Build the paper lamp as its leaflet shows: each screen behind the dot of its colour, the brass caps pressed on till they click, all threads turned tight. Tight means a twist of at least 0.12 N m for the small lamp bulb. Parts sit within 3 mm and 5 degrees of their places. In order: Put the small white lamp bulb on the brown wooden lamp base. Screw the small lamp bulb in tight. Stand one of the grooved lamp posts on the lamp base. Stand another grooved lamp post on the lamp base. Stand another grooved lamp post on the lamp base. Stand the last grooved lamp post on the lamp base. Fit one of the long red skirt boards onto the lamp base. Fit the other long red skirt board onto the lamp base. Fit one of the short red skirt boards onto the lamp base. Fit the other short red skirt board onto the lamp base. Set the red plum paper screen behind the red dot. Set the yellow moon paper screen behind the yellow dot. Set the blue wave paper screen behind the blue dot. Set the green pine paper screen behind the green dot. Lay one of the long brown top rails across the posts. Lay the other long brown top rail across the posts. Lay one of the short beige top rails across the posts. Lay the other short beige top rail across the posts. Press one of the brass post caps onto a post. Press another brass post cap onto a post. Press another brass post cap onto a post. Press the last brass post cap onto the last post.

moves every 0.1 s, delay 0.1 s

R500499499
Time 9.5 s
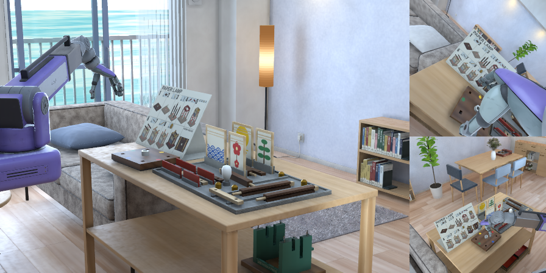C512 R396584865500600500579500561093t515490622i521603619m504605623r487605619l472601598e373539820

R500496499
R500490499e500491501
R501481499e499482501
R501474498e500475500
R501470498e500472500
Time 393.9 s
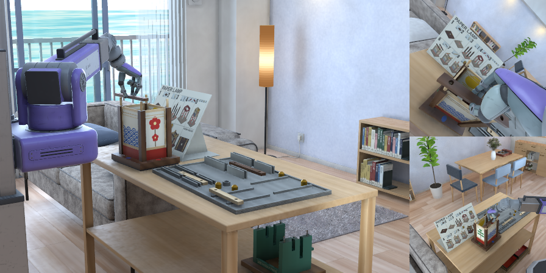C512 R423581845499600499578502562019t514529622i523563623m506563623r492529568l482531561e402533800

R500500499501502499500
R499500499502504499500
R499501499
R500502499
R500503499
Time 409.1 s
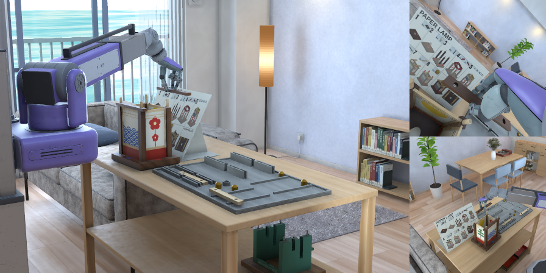C512 R460576857500600500579500561018t515529622i524562623m506563623r492530568l483531560e435529812

R460501519
R469509514500499501500
R478512509
R489509504
hold
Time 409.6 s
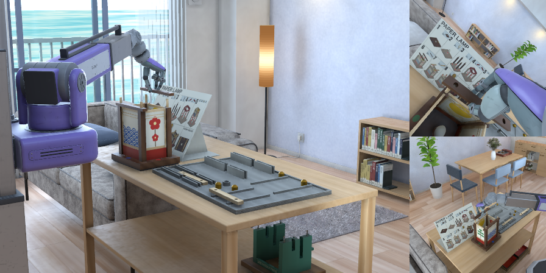C512 R445578865500600500578500563018t515529622i524562623m506563623r492530568l483531560e421531819

R500500499
hold
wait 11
R501501500
R502503501499502499500
R503505501498503499500
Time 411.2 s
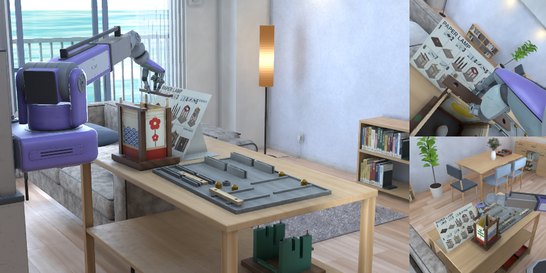C512 R444579865500600500578500563018t515529622i524562623m506563623r492530568l483531560e420532820

R502504501
R501503500499501500500t502508498r500499499l501500502
R500503499
R500503499
R500503499
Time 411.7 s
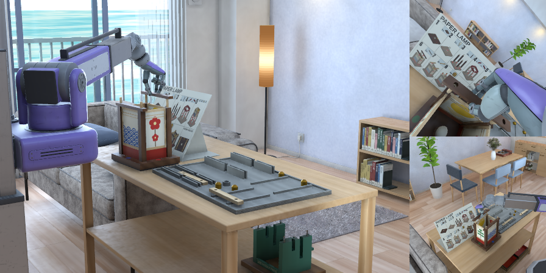C512 R445582866501600497580501561018t515529622i524562623m506563623r492529568l483530560e420534822

hold
hold
hold
hold
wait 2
R500505499
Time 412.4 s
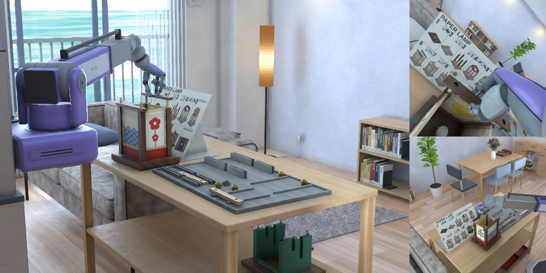C512 R445583866501600497580501561018t515529622i524562623m506563623r492529568l483530561e420535822

R500511499
R500515499
R500514498501499501500
R500512498
R501509498
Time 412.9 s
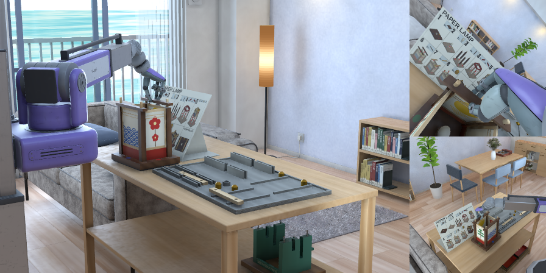C512 R445589866500600498579501561018t515529622i524562623m506563623r492529568l483530561e420539822

R500504499
R500501499
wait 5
Rt500504499i499499500m500499500r500500499l500500501
Rt501500500i500499500m500499500r500500501l501500500
Rt500499500i500501500m500501500r499500500l501500500
Rr500500499l501500500
Rt500499500i500502500m500502500r500500499l499500500
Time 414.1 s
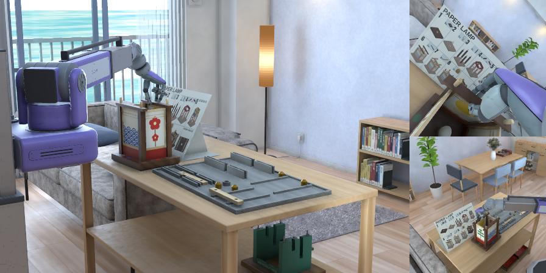C512 R445591866500600498579501561020t515528623i524563623m507563623r492529569l483530560e420542822

Rl500500501
Rt500495500i500505500m500505500r500500501
Rt500494500i500508500m500507500r500501503l500500504
Rt500496500i500506500r499501506l500500505
Rt500499499r499501506l500502507
Rt500501499
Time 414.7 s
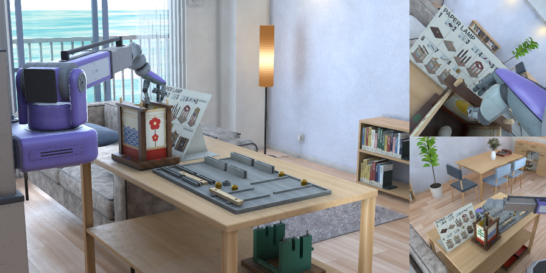C512 R445591866500600498579501561034t515522623i524571624m507571623r492530573l482530564e420542822

Rr500501503l500502504
hold
Rl500501502
Rl500500502
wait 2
R503488494
R507478488
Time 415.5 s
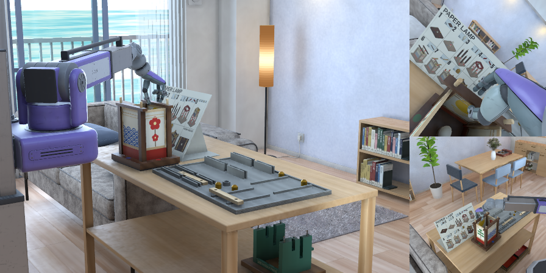C512 R445591866500600498579501561033t515523622i524571623m507571623r492531578l482532570e420542822

R514473478
R519475470
R525479462500501500500
R527485457
R530493454
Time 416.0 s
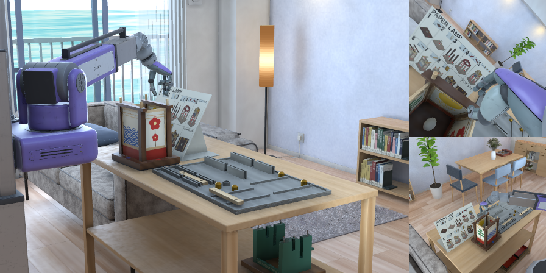C512 R454580853500600498579501561033t515523622i524571623m507572623r492531578l482532570e426533811

R531501452500501499500
R531508453
R531513453500501500500
R530517454500501500500
R530520453
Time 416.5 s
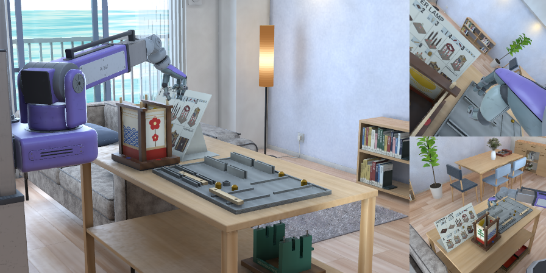C512 R469583831500600499580501560033t515523622i524571623m507572623r492531578l482532570e438534790

R530520454499501500500
R530520453499502500500
R530520453
R529520454
R530520454500501499500
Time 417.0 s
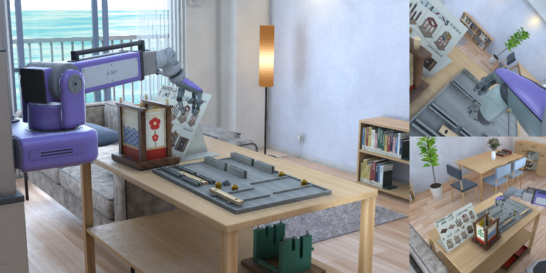C512 R484593808500600498581501558033t515523622i524571623m507572623r492531578l482532570e449543771

R530520454
R530520454500501500500
R530520453500501500500
R530520453
R530520453500501499500
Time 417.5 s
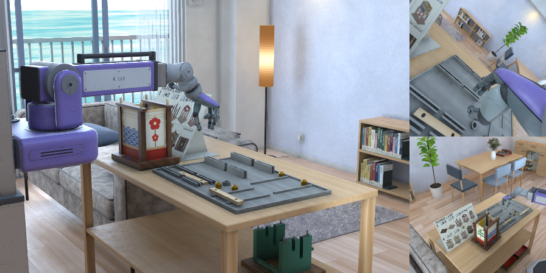C512 R499604786500600499582501557033t515523622i524571623m507572623r492531578l482532570e460551752

R530521453
R530521453500501500500
R530520454500501500500
R530520453500502500500
R529520453
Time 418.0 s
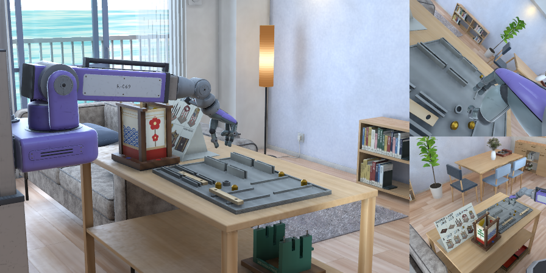C512 R514614764500600500583500556033t515523622i524571623m507572623r492531578l482532570e471560733

R529520454
R529520454
R529520454500501499500
R528519455
R526519457
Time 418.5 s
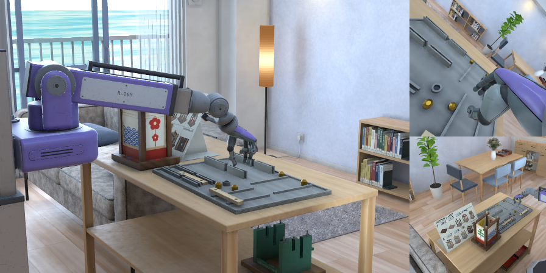C512 R528624742500600500583500555033t515523622i524571623m507572623r492531578l482532570e483568716

R524517460499501500500
R521514467
R513509479
hold
R500500498
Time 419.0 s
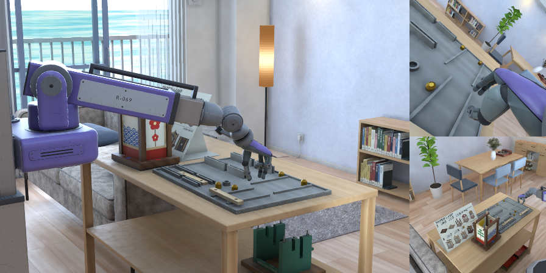C512 R538632726500600500584500555033t515523622i524571623m507572623r492531578l482532570e493575703

R499499500500501500500
R500499500
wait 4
R499500500
hold
hold
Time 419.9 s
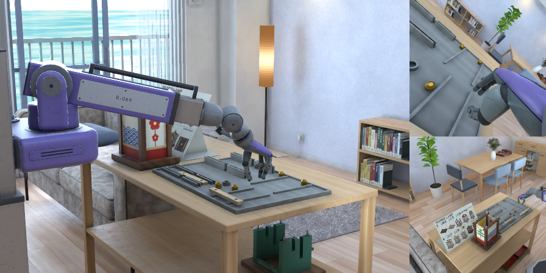C512 R538632726500600500584500554033t515523622i524571623m507572623r492531578l482532570e493575703

hold
B496501500
B485506500
B471513500
B460518500
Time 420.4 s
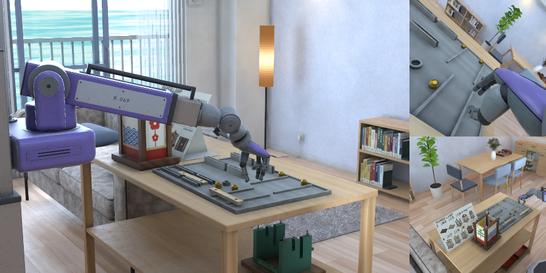C512 R534632726499600500584501554033t515523622i524571623m507572623r492531578l482532570e490575702

B456520500
B460518500
B471513500
B486506500
hold
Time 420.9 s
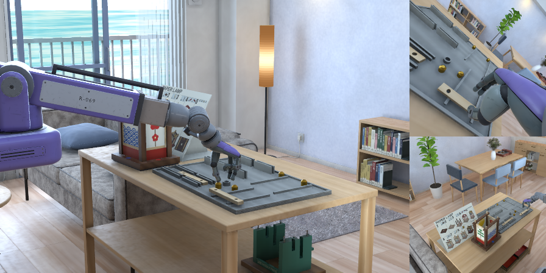C512 R512631723500600500584500554033t515523622i524571623m507572623r492531578l482532570e469575699

hold
hold
hold
hold
hold
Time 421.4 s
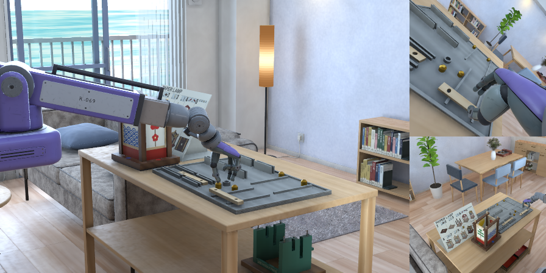C512 R513632723500600500584500554033t515523622i524571623m507572623r492531578l482532570e468575699

R501504500
R501509500
R501512500
R500511500
R500507500
hold
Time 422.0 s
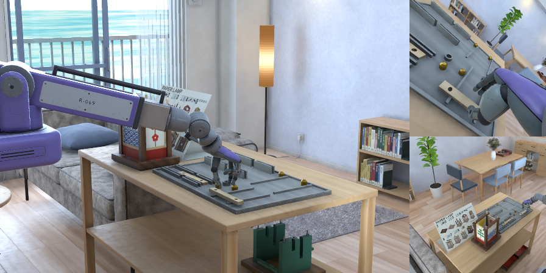C512 R513636723500600500584500554033t515523622i524571623m507572623r492531578l482532570e469579699

hold
hold
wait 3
R500508499
R500518499
R500523499
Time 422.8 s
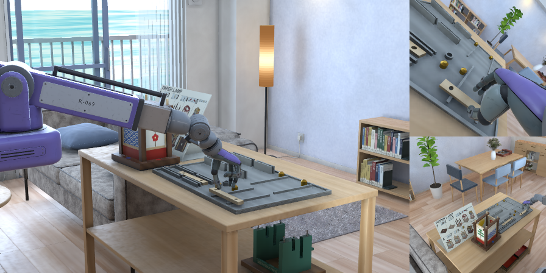C512 R514639723500600500584500554033t515523622i524571623m507572623r492531578l482532570e469580699

R500520499
R500513499
hold
R499500500
Rt500501500i500496499m500497499
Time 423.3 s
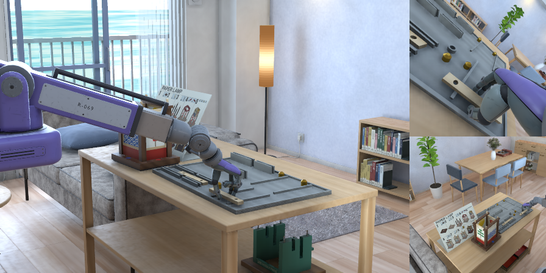C512 R514646723500600500584500554033t515523622i524571623m507572623r492531578l482532570e469587699

Rt500504500i500492499m500494499
Ri500494500
Rt500504500m500495500
Rt500504500i500497500m500496500
Rt500504500i500495499m500496500
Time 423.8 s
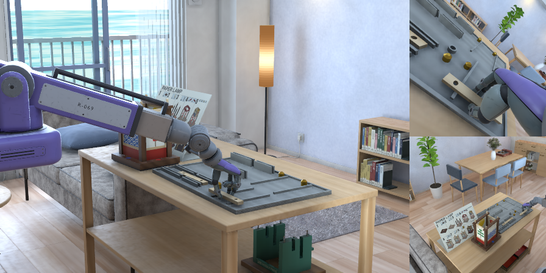C512 R514646723500600500584500554022t516528622i524565623m507565623r492531578l482532570e469587699

Rt499504500i500495499m500496500
Rt500502500i499500500m499500500
Rt500507498i499499500m500498499r500500498l500500499
Rt501512496i499496499m500496498r500499496l501499497
Rt501512496i499494499m500494498l502499496
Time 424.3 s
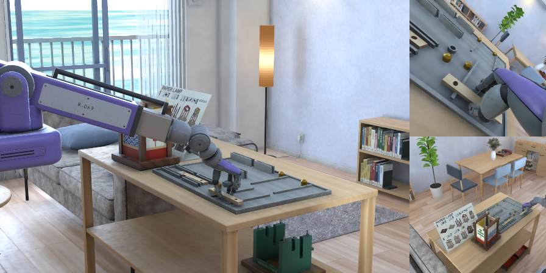C512 R514646723500600500584500554019t515529622i524563623m506563623r492531577l482532569e469587699

Rt501512496i499492498m499493497r500499496l502500496
Rr500499496l502500496
Rr500499496l501499496
Ri499494499m500494498r500499496l501499496
Rr500499496l501499496
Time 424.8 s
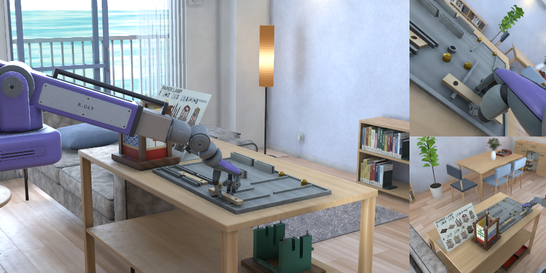C512 R514646723500600500584500554017t515530622i524562623m506562622r492530572l484530563e469587699

R499493501t501510497m500495499r500499496
R498483503500499500500t501509498i500495499r500499496l500500498
R494475509500497500500t501508498i500496499m500496498r500499496
R490472516500494500500m500496498l500501499
R484473524500491500500t501508498r500500498l500501500
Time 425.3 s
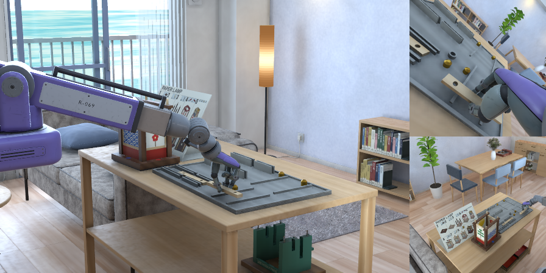C512 R512639725500600500583500556018t515529622i524562623m506562623r492528567l483530558e468582700

R480473533500489500500i499497499m500497499r500501498l500501501
R475472539500487500500t501507498
R473472543500486500500l501500502
R472471544501485501500r499501500l501500502
R472472546501484501500
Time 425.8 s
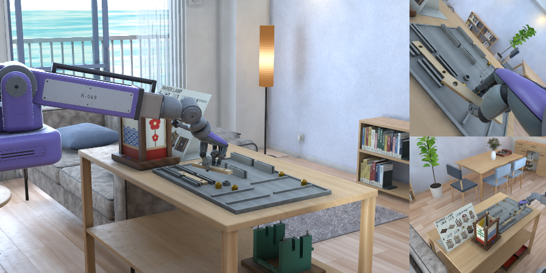C512 R501626743500600499570501571018t515529622i523562623m507562623r492529566l483531558e462571710

R472471546501484501500i500498499l500500502
R472471546501485500500
R472472545501485501500r500500499
R472472545501485501500
R472471545501485501500
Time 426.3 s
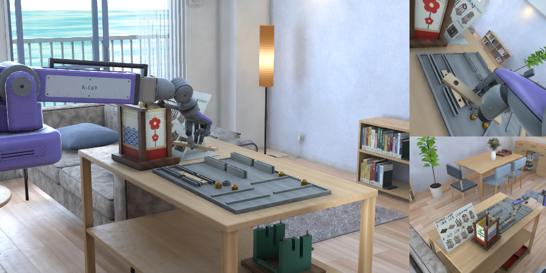C512 R487612765500600499549501587018t515529622i524563622m507563623r492529567l483531560e456560725

R472471546501484500500
R472471546501484500500
R472471546501485501500
R472471545501485501500
R472471545501485501500
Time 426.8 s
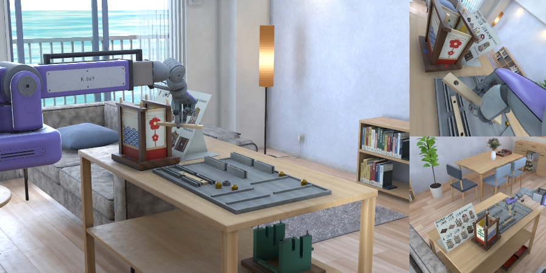C512 R473598788500600499525501597018t515529622i524563622m507563623r492529567l483531560e451549742

R472471546501484501500
R472471546501484501500
R473472545501485501500
R472472545501485500500
R472474545501485500500
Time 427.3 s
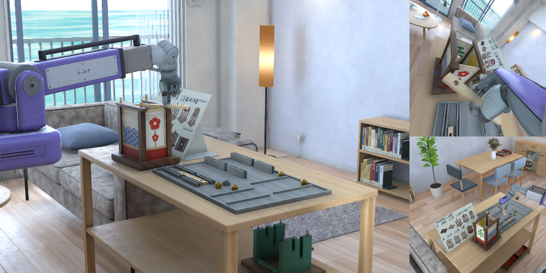C512 R459584810500600499499501600018t515529622i524563622m507563623r492529567l483531560e447537762

R472477546500484501500
R471483547500484501500
R470488549501484501500
R469492549501483500500
R469495550501483500500
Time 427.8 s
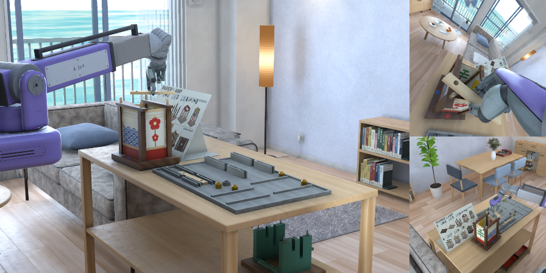C512 R445576834500600499472501596018t515529622i524563622m507563623r492529567l483531560e443529785

R469498549501483501500
R470499549501484501500
R472500546501485501500
R474503542501486500500
R478508533501488500500
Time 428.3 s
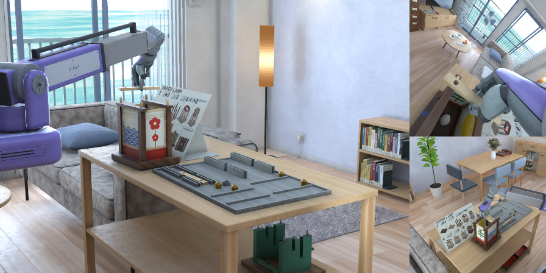C512 R430576858500600499447501585018t515529622i524563622m507563623r492529567l483531560e437528812

R484512524501491500500
R490511514501495501500
R495505506
hold
hold
